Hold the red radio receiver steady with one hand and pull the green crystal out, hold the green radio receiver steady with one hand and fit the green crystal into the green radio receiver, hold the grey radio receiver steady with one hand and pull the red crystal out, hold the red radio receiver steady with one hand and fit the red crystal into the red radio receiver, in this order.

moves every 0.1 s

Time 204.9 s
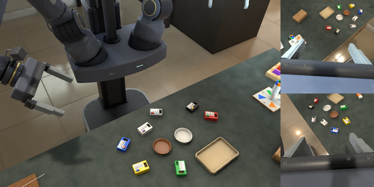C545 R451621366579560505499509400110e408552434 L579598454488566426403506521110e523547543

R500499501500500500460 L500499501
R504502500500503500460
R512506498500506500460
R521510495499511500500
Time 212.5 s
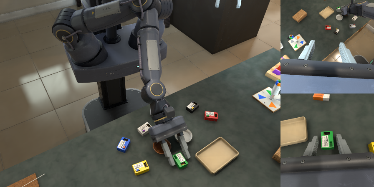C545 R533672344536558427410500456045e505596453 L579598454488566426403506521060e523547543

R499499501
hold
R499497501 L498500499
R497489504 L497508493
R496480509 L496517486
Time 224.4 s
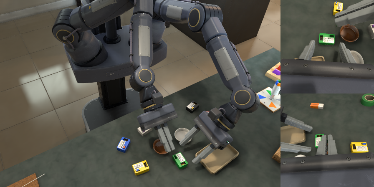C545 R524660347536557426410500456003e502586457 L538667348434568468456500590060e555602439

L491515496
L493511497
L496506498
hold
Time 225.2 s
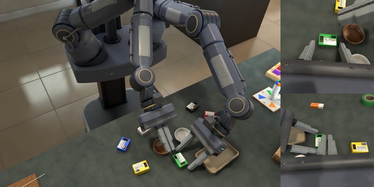C545 R524660346536557426410500456003e502586457 L535672346435568467455500589060e554605437

R511505500 L499499501500500500460
R513505500500499500500
R511505499 L499500501500500500460
R505505500 L499500501500500499490
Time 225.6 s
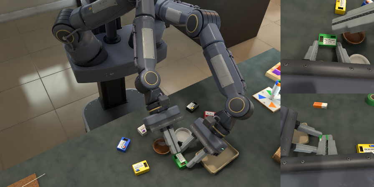C545 R529662346537557427411500455003e502587456 L535672346435568467455500589044e554605437

R501506500 L499500501500500499490
R499506501 L499500501500500500490
R499505500
R499504501
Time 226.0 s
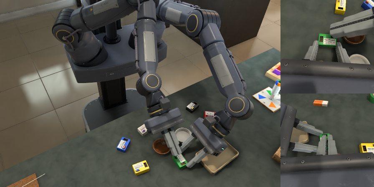C545 R530665346537557427411500455003e504590456 L535672346434568467455500589044e554605437

R499503500 L499501501
hold
R499500500
hold
hold
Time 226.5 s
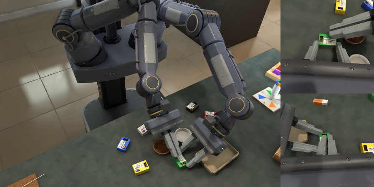C545 R530666346537557427411500455003e504591456 L535672346434568467455500589044e554605437

hold
R499500501500500499500
R499502501
R499503501
hold
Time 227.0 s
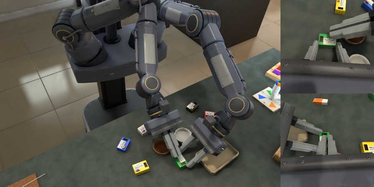C545 R530667346538557427411501455003e505592456 L535672346434568467455500589044e554605437

R499501500
hold
hold
R499501501
R499502501
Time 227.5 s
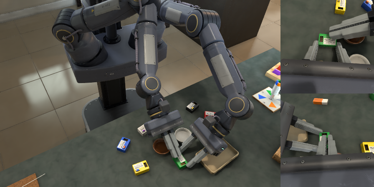C545 R530667346538557427411501455003e505593456 L535672346434568467455500589044e554605437

R499504501
R499505501
R499507501
R499507501
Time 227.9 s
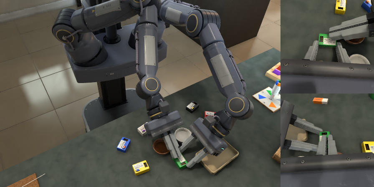C545 R530668346538556426411501455003e506595456 L535672346435568467455500589044e554605437

hold
hold
R499502500
R499500500e499498498
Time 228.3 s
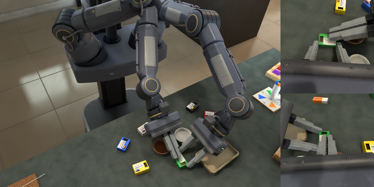C545 R530669346538556427411501455003e506595456 L535672346435568467455500589044e554606437

R499499501e499499498
Re500500499
hold
hold
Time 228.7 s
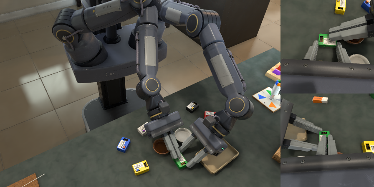C545 R530669346538557427411501455003e506595457 L535672346434568467455500589044e554605437

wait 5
R499499501500500500510 L499501501500500499516
R499499501500500500507
hold
hold
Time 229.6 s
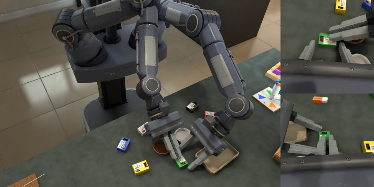C545 R530669346538557427411501455010e506595457 L535672346435568467455500589059e554605437

hold
hold
R499494501 L501494502
R499484502 L504484504
R496480507500496500500 L505476509500497500500
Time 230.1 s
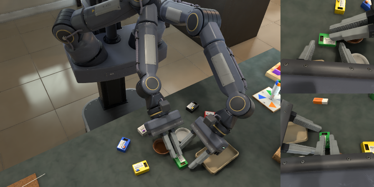C545 R530666346537557427411501455010e505592457 L536670347435568467455500589060e555603438

R492485515500490500500 L502475517501493499500
R488492522500485500500 L496481525501488498500
R486495526500483500500 L490490530501484498500
R486497526500482500500e498497500 L486498532502482498500
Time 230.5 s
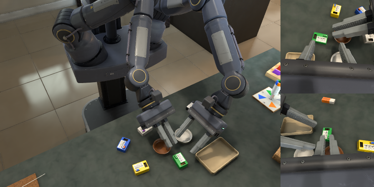C545 R526662354550557435420500440010e503588460 L535663356442570458442500581060e556584448

R486498527500481500500e497496496 L484500534502481498500
R485498527500481500500e496495493 L484500534502481497500
R485497527500482500500e495494490 L485500534503481497500
R485498527501481500500e495494488 L484500534503481498500
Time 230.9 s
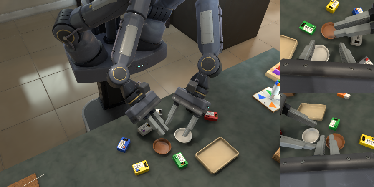C545 R520661365565557450439500421010e502586458 L529663369458573446422501562060e553568460

R486498527501481500500 L485500533502482498500
R486499527500482500500 L485501533503482499500
R486499527500482500500e495496485 L484501532503482499500
R485500526500481500500e497499484 L485502532503481499500
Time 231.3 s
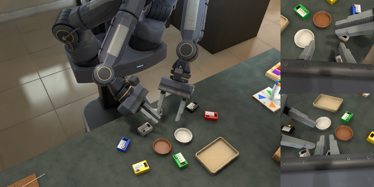C545 R515660376576557468461500408010e499583454 L524663383474575440408500540060e551560469

R485501527500481500500 L485503534503481498500
R486503526500482500500 L486504532503482499500
R488503524500483500500 L487504530502483499500
R490505519501486500500e500504488 L489506524502486499500
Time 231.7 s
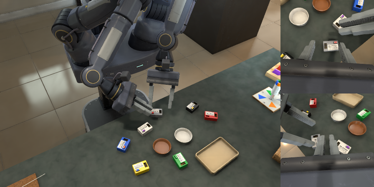C545 R510661387581557488485500401010e498583447 L518665396491578438401500515060e551558472

R492505515501490500500e501507491 L491506519502490500500
R495505509500494500500 L494505512501494500500
R497502505500497500500
R499500502
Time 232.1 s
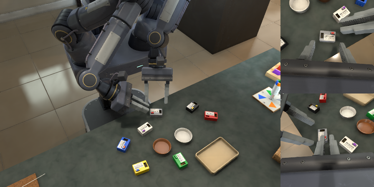C545 R508663391582557496495500400010e498585445 L516667401498579438400501504060e550558471

hold
hold
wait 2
R500500500
hold
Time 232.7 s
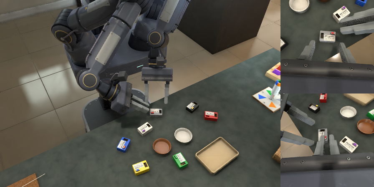C545 R508663391582557497496500400010e498585445 L516667401498579439400501505060e550558471

hold
hold
L499506496500499500500
L499513492
L499515490
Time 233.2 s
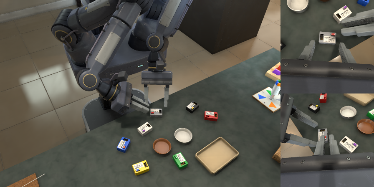C545 R508663391582557497496500400010e498585445 L516670399498579439400501504060e550560468

L499511493500500501500
L499506496
hold
hold
hold
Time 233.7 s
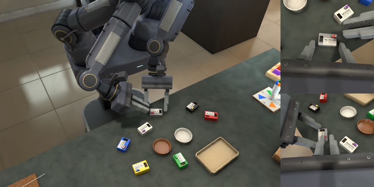C545 R508663391582557497496500400010e498585445 L516673397497579439400500504060e552563465

R506503502 L500499501500500500460
R513506504 L500500501500500500460
R515506505 L500500501500500500460
R512505504499500500500 L499500501500500500460
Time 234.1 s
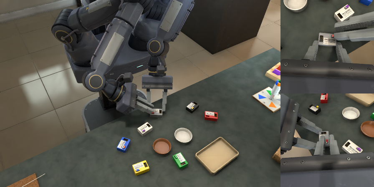C545 R513665392582557497496500400010e499585447 L516673397497579439400500504044e552564465

R507506503 L499499501500500500460
R502506501e505508500 L499499500500500500490
R499506500 L499499500500500499490
R499505500 L499500500500500499490
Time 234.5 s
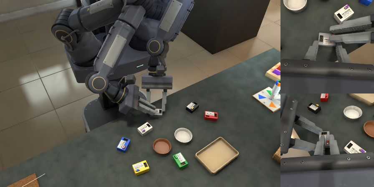C545 R514668392582557496496500400010e500588447 L516673397498579439400500504044e552563464

hold
L500500501
hold
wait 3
R499499501500500500490 L500500501500500500500
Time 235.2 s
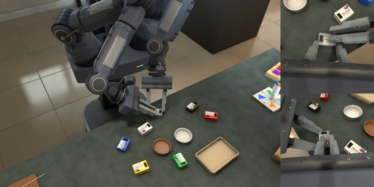C545 R514668392582557496496500400010e500588447 L516673397498579439400500504044e552563464

hold
hold
hold
hold
hold
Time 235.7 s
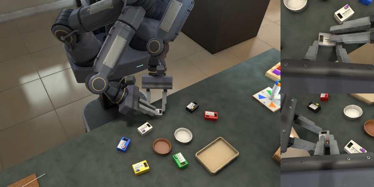C545 R514668392582557496496500400010e500588447 L516673397498579439400500504044e552564464

hold
hold
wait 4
R500498501
R500496501
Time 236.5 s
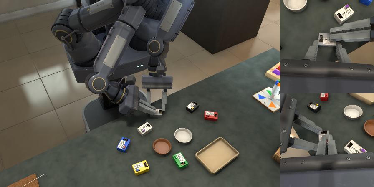C545 R514668392582558496496500400003e500588447 L516673397498579439400500504044e552564464

R500493501
R499491501
R499490501
R499490500
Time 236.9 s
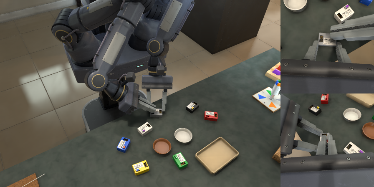C545 R514665393582557496496500400003e500586448 L516673397498579439400500504044e552563464

R500489500
R500489500
R499494501
R499497501
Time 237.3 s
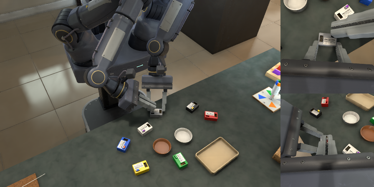C545 R514662392582557496496500400003e498583450 L516673397498579439400500504044e552564464

hold
hold
L499500500500500500516
hold
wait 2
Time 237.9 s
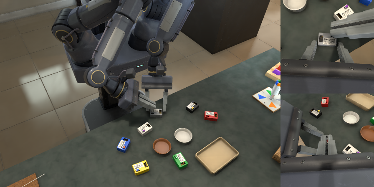C545 R514662392582557496496500400003e498583450 L516673397497579439400500504059e552564464

hold
hold
R499498501e502503501 L500498501
R500491501 L500490505
R502484501 L501481509
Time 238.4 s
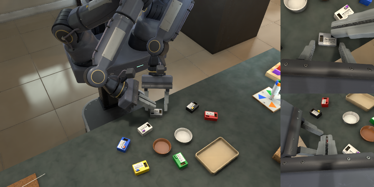C545 R514661392582557496496500400003e499583451 L516672398498579439400500504060e551562465

R512484500500501500500 L511476510499501500500
R525489499500502500500e502498517 L524478507498502500500
R537495497500503500500e506504520 L539486503496503500500
R542499497500504500500e507507520 L548494499495503500500
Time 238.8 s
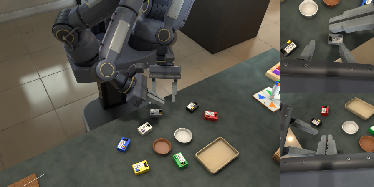C545 R523656391582557495493500400003e499581457 L525663400496577436400500506060e555557478

R544501497499504500500e507508518 L551499498496504500500
R545500497499504500500e507509516 L552498497495504500500
R544502497500504500500e507510513 L552499497495504500500
R542503497500505500500e507511510 L552501497495504501500
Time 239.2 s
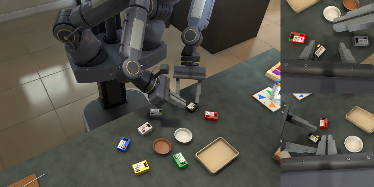C545 R542657390581558490488500401003e502585463 L547663399492573432401500512060e569561487

R537505497500504499500e507512508 L547503497496504501500
R531505498499503499500e507513505 L542505498496503500500
R522507498500502500500 L531506498497503500500
R515505499500502500500 L521506498497502500500
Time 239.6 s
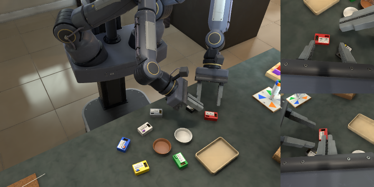C545 R555659388581558487484500401003e504589466 L564665397488569429401500517060e581570495

R507504499 L510504499
L503501500
hold
hold
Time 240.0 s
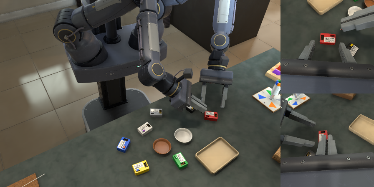C545 R557660388580558486483500401003e505590466 L567666397487568428402500518060e584573496

hold
R499499501
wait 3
L498506496
L497513492
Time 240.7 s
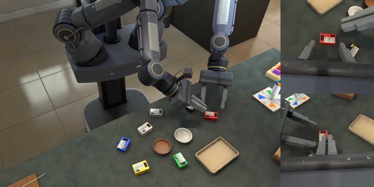C545 R557660388580558486483500401003e505590466 L567668396487568428402500517060e584574495

R499499500 L497515491501500500500
L497511493
L498506496
hold
